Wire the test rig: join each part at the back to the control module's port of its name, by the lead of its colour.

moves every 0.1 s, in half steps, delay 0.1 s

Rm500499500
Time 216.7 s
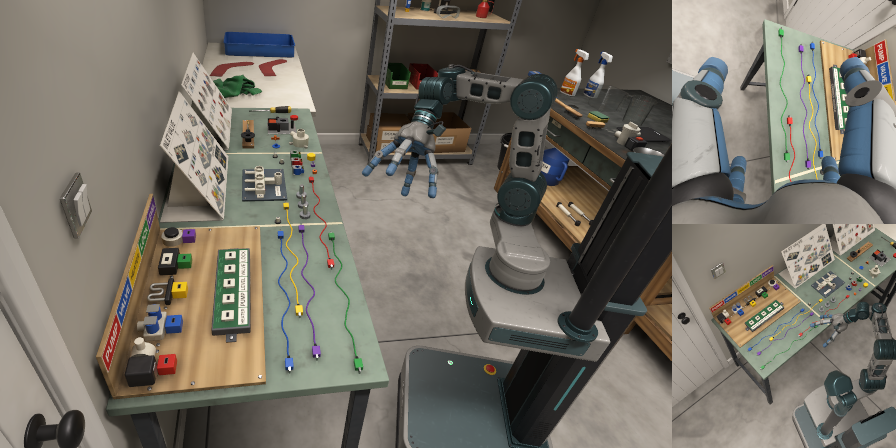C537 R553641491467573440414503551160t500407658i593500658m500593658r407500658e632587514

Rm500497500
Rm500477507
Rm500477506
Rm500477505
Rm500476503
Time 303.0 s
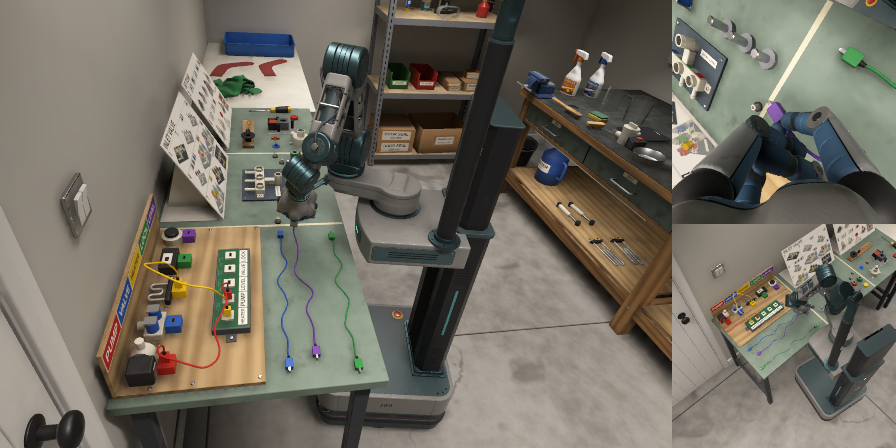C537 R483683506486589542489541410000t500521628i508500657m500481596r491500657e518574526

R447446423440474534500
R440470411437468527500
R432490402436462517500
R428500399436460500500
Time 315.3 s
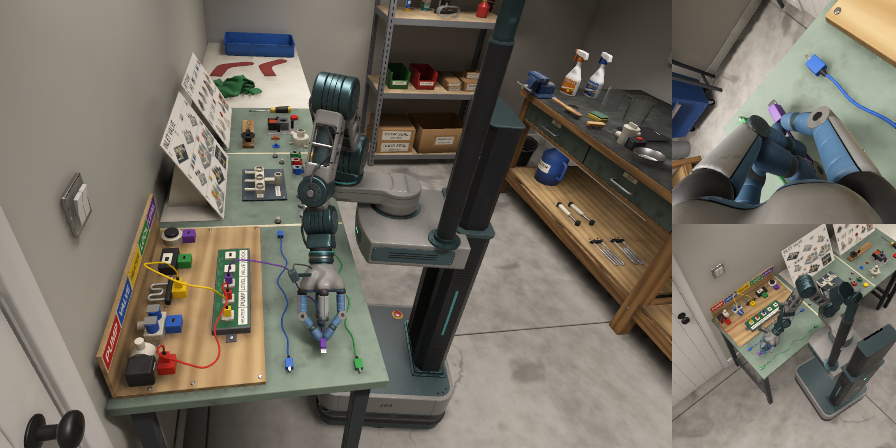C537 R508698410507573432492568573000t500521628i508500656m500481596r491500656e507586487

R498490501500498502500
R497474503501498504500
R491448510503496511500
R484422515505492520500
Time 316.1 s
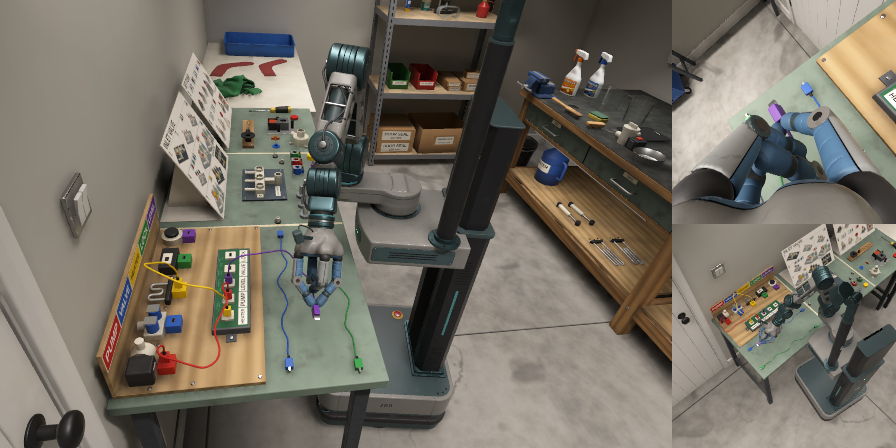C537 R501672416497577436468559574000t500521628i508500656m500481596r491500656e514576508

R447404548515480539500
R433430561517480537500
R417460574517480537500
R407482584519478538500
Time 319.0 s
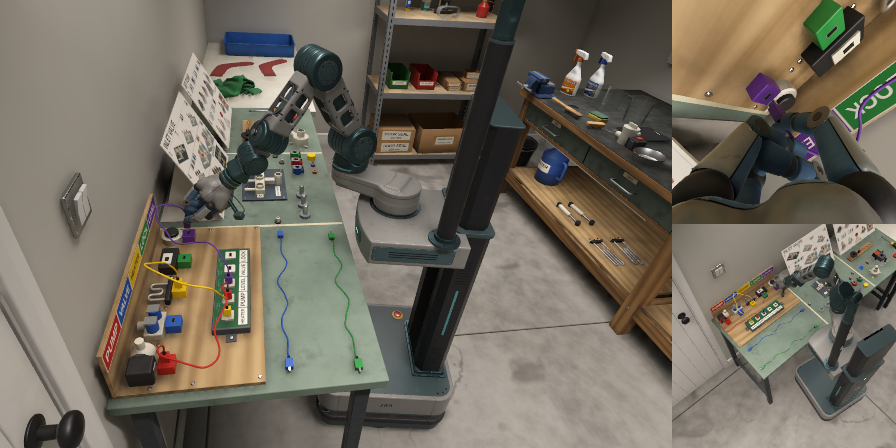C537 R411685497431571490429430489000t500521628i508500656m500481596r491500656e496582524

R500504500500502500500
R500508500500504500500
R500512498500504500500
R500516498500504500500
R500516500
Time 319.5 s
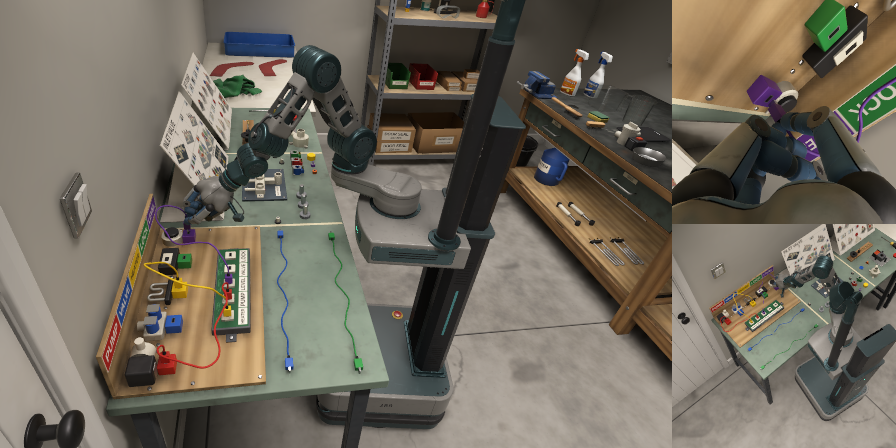C537 R411687497431571492429430490000t500521628i508500656m500481596r491500656e494584522

R498516501
R500518502
R498522500i497500498r504500498
R498524500i495500497r507500497
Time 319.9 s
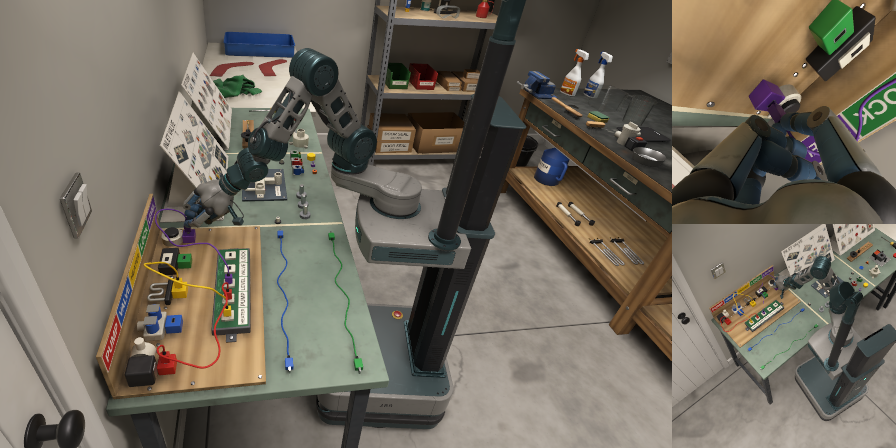C537 R410689497430571492430429491000t500521628i508500656m500481596r491500656e492585520

R498528500i493500495r510500495
R498522500i490500494r513500494
R498524500i487500493r514500494
Ri486500493
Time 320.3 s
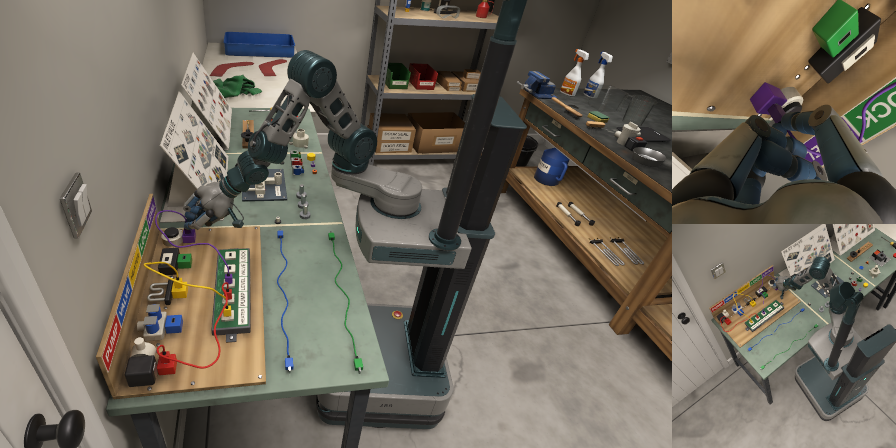C537 R410690497429570492430429491000t500521628i509500655m500481596r492500655e492586520

hold
R500516498
R502508499
R502508499
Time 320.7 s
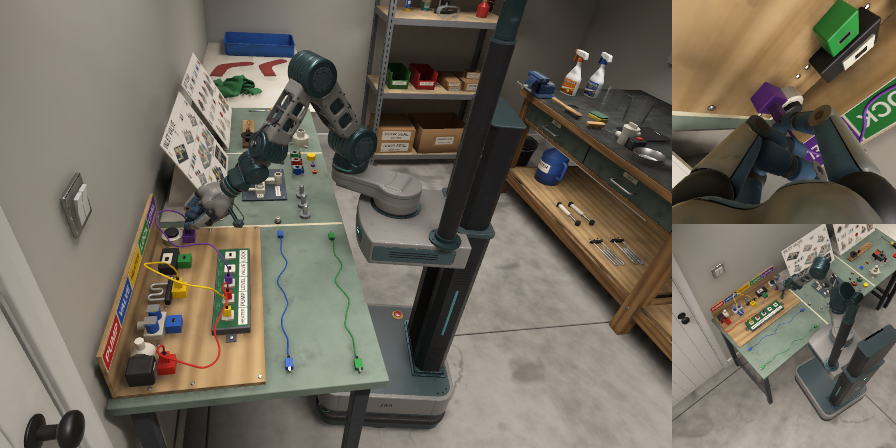C537 R410690497429570492430429491000t500521628i509500656m500481596r492500656e492585520

hold
Ri493500496r504500496
Ri490500495r505500495
Ri487500493
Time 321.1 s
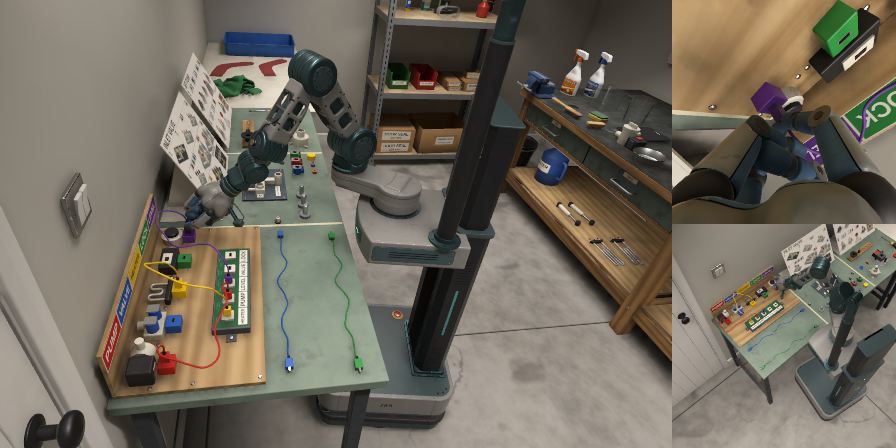C537 R411690497430571492430429491000t500521628i509500656m500481596r492500656e492585520

Ri485500492r509500493
Ri509500500r491500500
Ri509500500r491500500
Rr491500499
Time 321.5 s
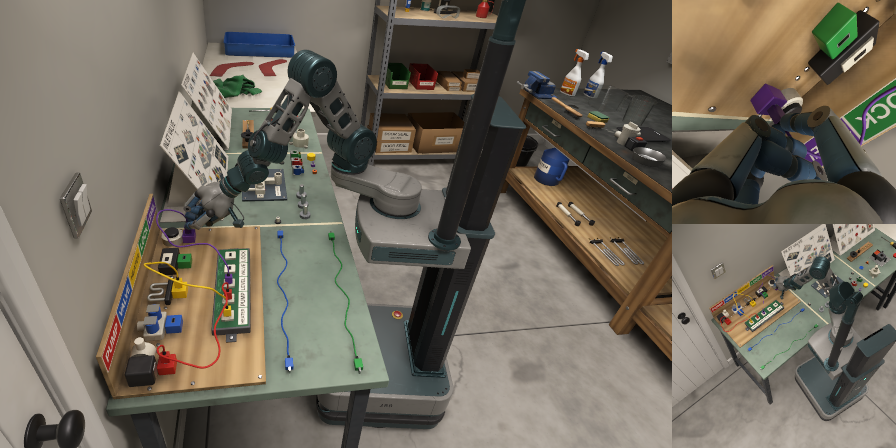C537 R411690497430571492430430491000t500521628i509500655m500481596r488500655e492585520

Ri509500499r491500499
Ri509500501r494500501
Ri505500501r498500502
Ri502500502r501500502
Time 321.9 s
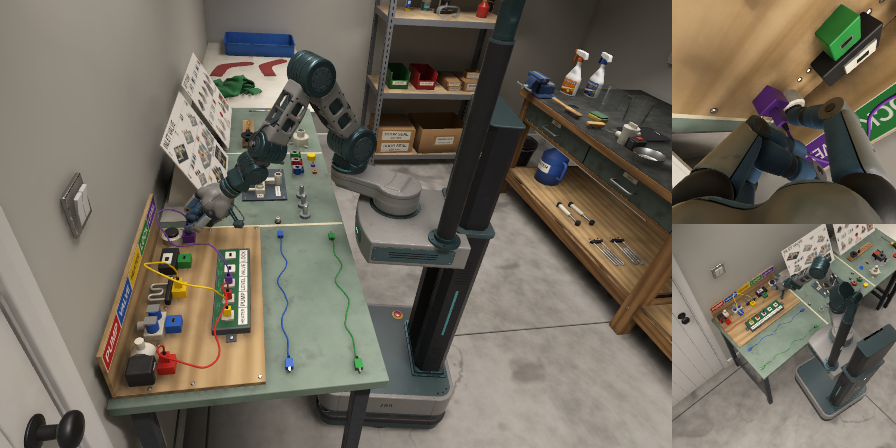C537 R411691497430571492429430491000t500521628i520500655m500481596r478500655e492585520

Ri499500502r502500502
Rr502500501
hold
hold
R504494501
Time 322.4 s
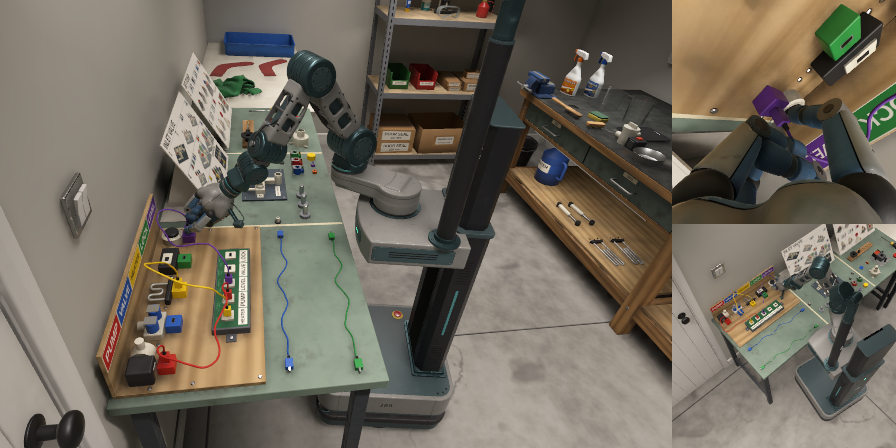C537 R411691497430571492429430491000t500521628i520500657m500481596r480500657e492585520

R510488501
R522472502
R532456504502500500500
R538432503511496499500
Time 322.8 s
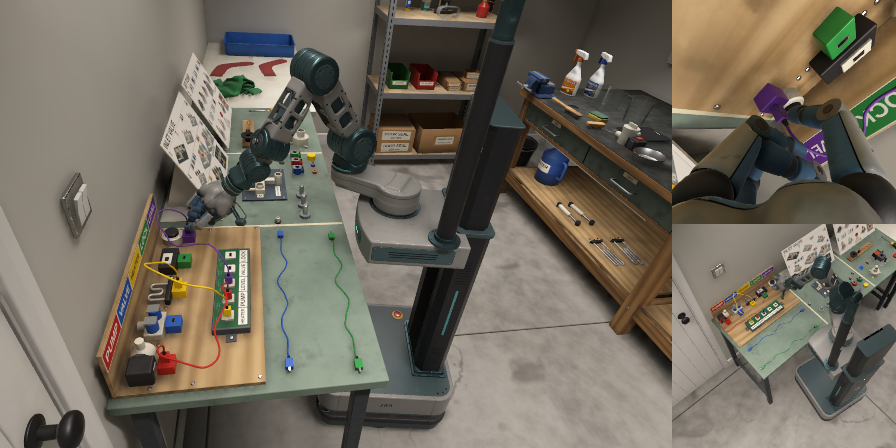C537 R413688497431571492429430491000t500521628i520500657m500481596r480500657e495583521

R536410503524490494500
R527392501540480489500
R519384499556474483500
R526400494566468477500
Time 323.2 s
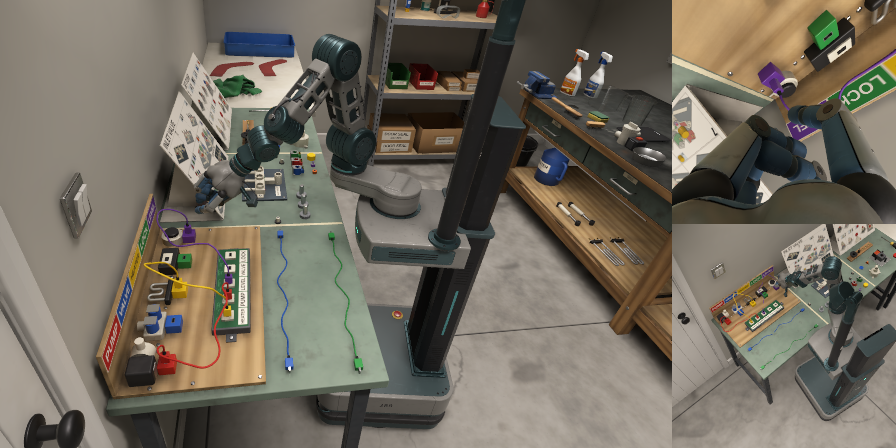C537 R420671498433574499428435474000t500521628i520500657m500481596r480500657e509576528

R546428491569464470500
R573470490569460464500
R594506487566460459500
R607538486563458454500
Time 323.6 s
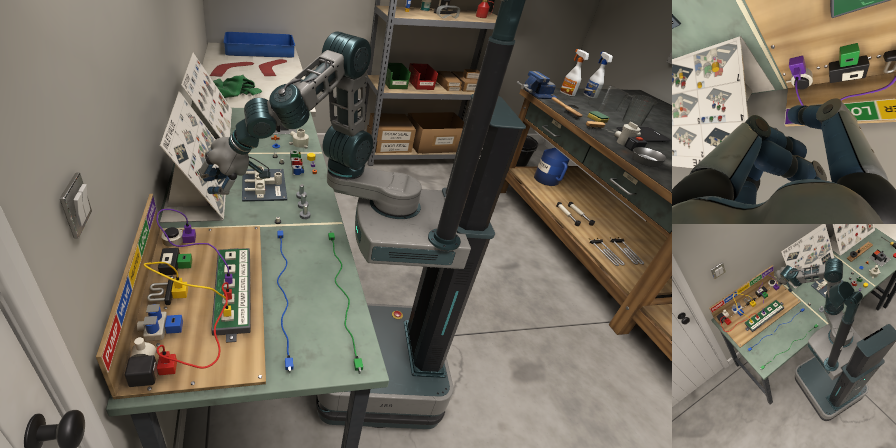C537 R430656498446582520432472433000t500521628i520500657m500481596r480500657e513574525

R611560487560458449500
R606578488557458446500
R598588488552458443500
R592594488546460439500
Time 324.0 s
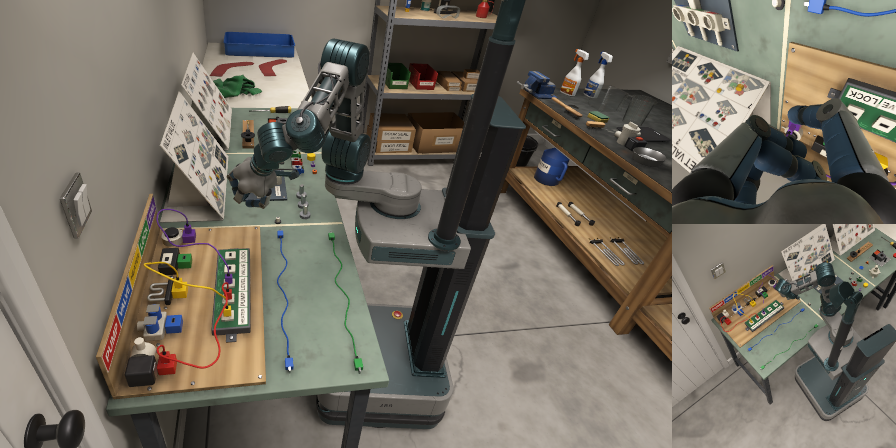C537 R453667496465584542456525414000t500521628i520500657m500481596r480500657e512575511

R585596491540464438500e474540407
R572586493530472446500
R555570495521478456500
R533548498511486472500
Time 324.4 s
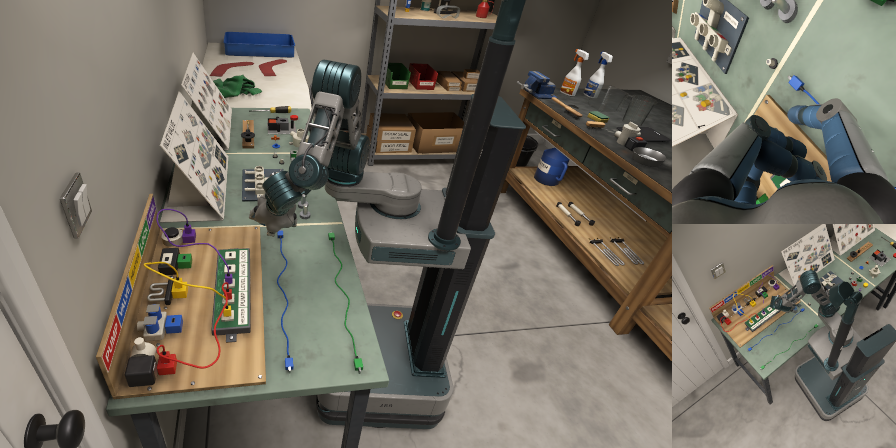C537 R471686494486578560496560420000t500521628i520500657m500481596r480500657e507583492

R515528498503494486500
R504512501
R500504500
hold
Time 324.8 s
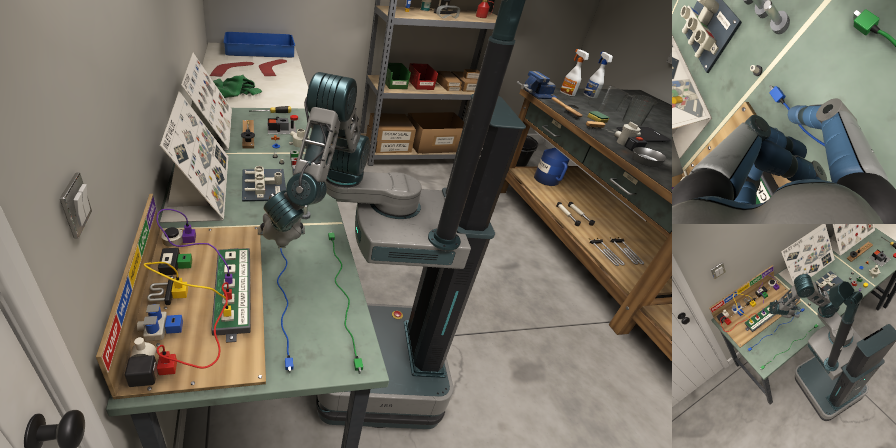C537 R476693494492577564510564424000t500521628i520500657m500481596r480500657e505587486

hold
hold
R500506508
R498512518
R497520530
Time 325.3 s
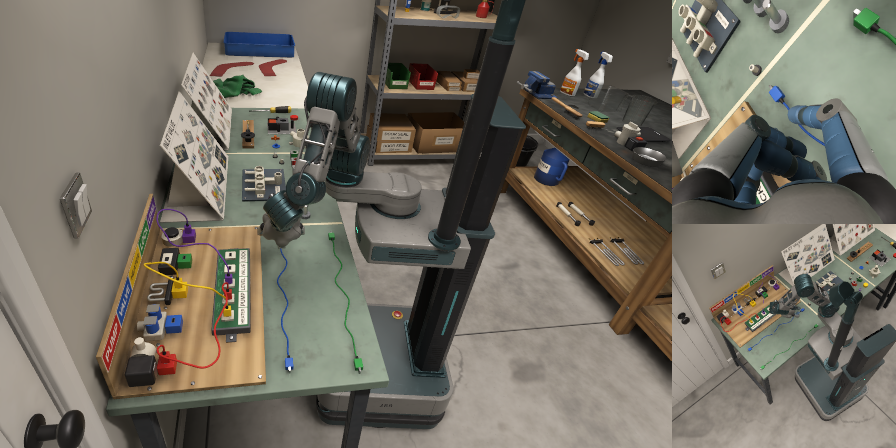C537 R476694495492577564509564424000t500521628i520500657m500481596r480500657e504587486

R495528536
R495534538502500499500
R496534534
R498528524
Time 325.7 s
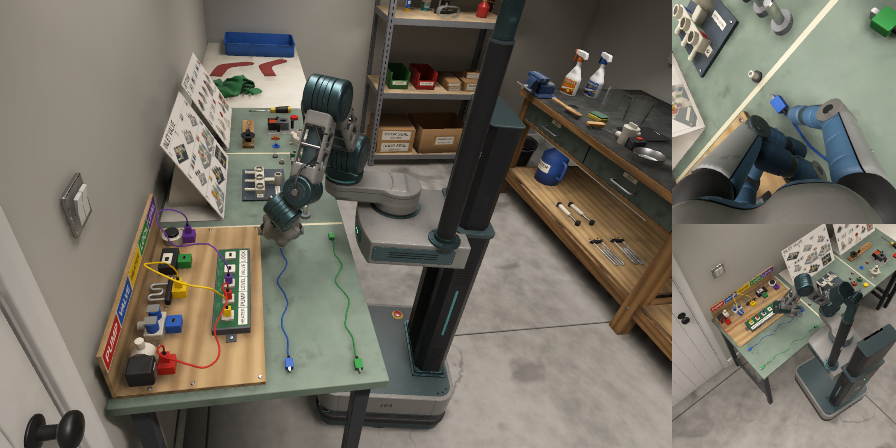C537 R475699502492576564510565424000t500521628i520500657m500481596r480500657e502589487

R499520514
R499512506
R499508504
hold
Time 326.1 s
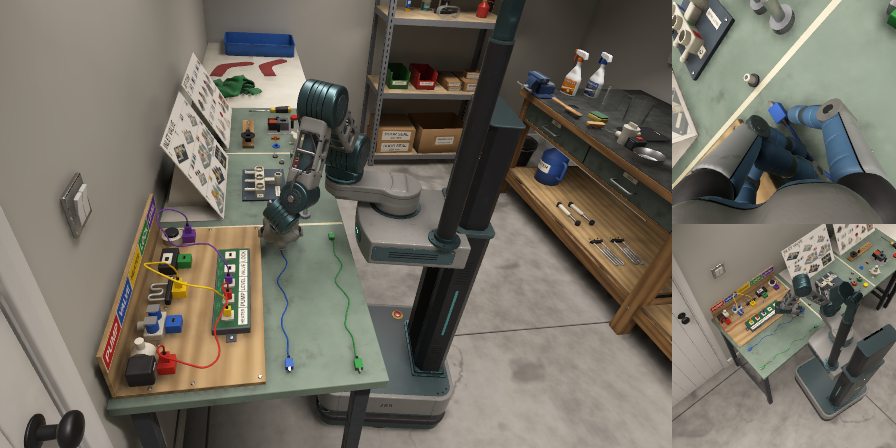C537 R474704505493576565510565425000t500521628i520500657m500481596r480500657e500591486

hold
hold
Ri489500498r510500499
hold
Ri489500498r511500498
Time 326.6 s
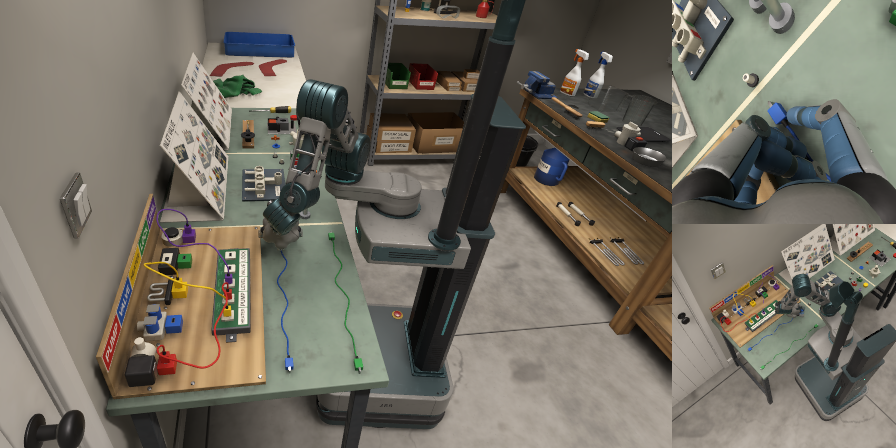C537 R474704505492576565510565425000t500521628i516500657m500481596r484500657e500591486

Ri492500498r509500498
hold
Ri495500498r506500498
Ri491500497r509500496
Ri488500494r513500493
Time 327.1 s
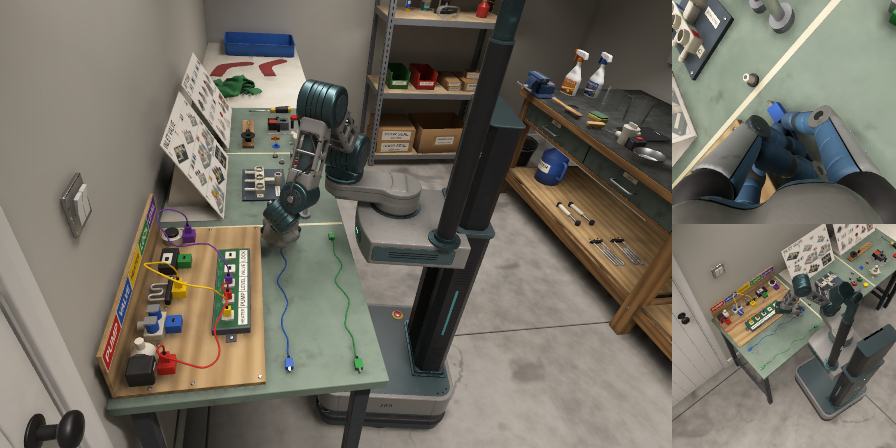C537 R474704505492576565510565425000t500521628i509500657m500481596r491500657e500591486

Ri485500492r515500491
Ri483500490r518500488
Ri481500487r519500487
hold
hold
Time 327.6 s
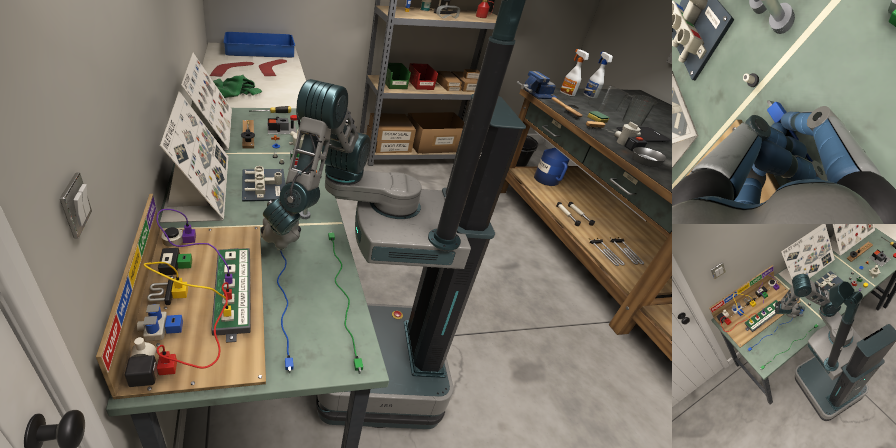C537 R474704505492576565510565425000t500521628i509500657m500481596r491500657e500591486

R500492500
R500482500
R500472500
R500468500
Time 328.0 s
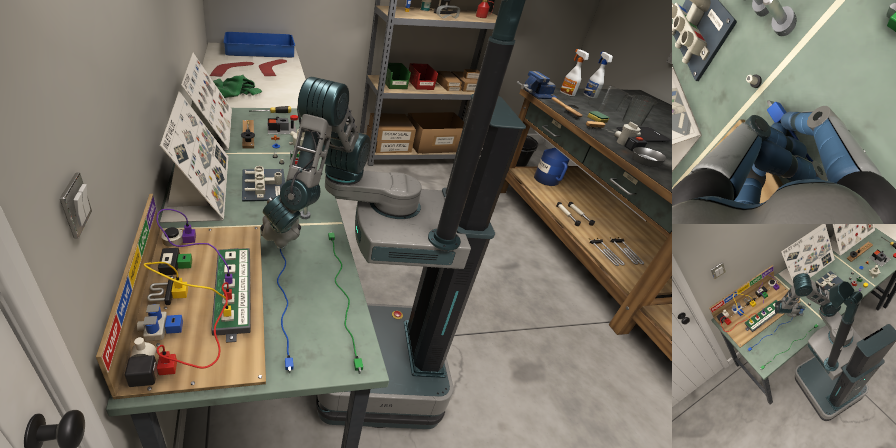C537 R474701505492576564510565424000t500521628i509500657m500481596r491500657e501590487

R500478500
hold
hold
hold
R500490500497500503500
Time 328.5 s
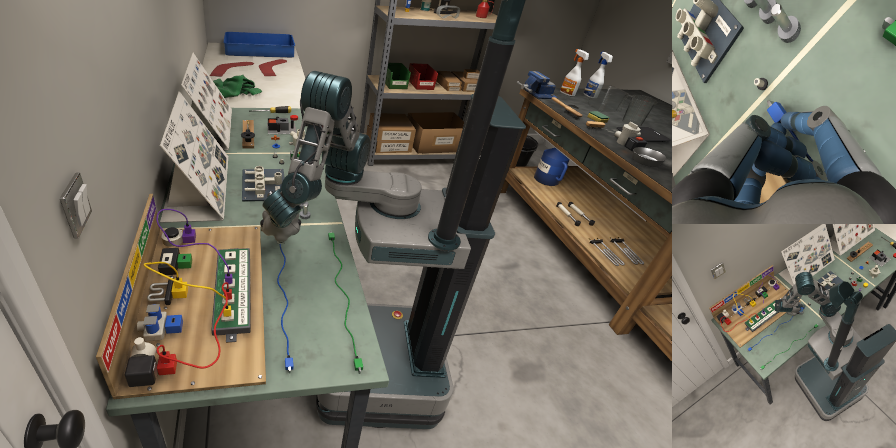C537 R474698505492576564510565425000t500521628i509500657m500481596r491500657e502587489

R497480495492500506500
R491460487478498513500
R483442479465496522500
R476426471449492530500
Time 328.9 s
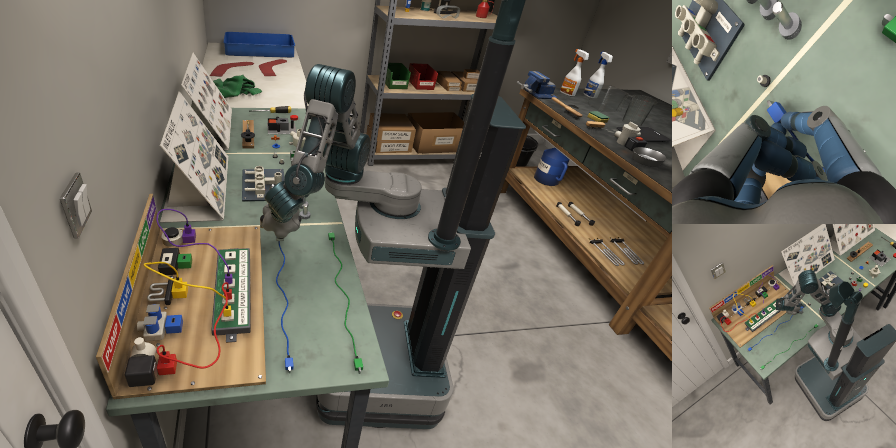C537 R473694504488580559507560420000t500521628i509500657m500481596r491500657e505583496

R471420460436486533500
R463428451426480531500
R455444443422474522500
R447464433422468505500e535502608
